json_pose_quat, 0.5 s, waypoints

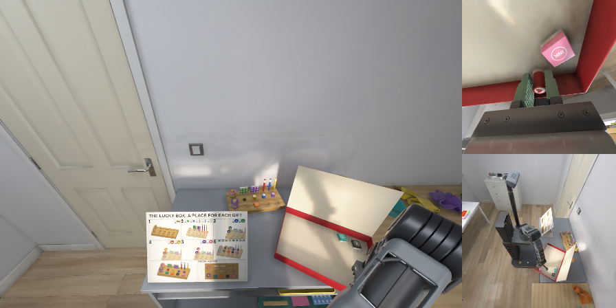R 264 -345 41, -15 7 -99, -44 -90 0, 23. Base. Camera 30 167 808, 85 1 -53, 1 -100 0
{"arm": {"position": [0.264, -0.345, 0.041], "rotation": [0.017, -0.970, 0.227, 0.082], "gripper": 0.023}, "base": [0.000, 0.000, 0.000]}

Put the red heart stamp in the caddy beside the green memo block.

{"arm": {"position": [0.277, -0.337, 0.109], "rotation": [0.020, -0.979, 0.187, 0.082], "gripper": 0.018}}
